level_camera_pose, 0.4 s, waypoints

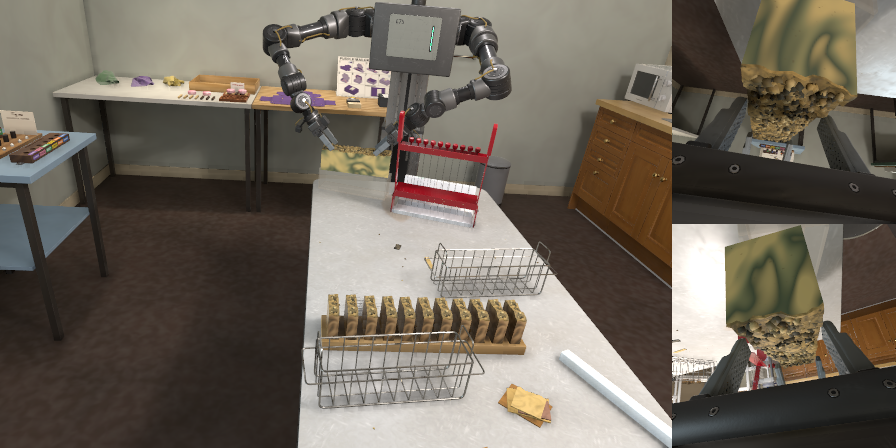R 26 557 1854, 66 74 -11, 16 0 99, 78. L 209 557 1825, -66 74 11, -16 0 -99, 78. Base. Camera 750, 3 44 90, 100 -7 0
R506639714566574489516500599078 L552639706434574511484500401078 B500500500

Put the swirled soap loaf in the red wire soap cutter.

R507639714566574489516500599093 L552639706434574511484500401093
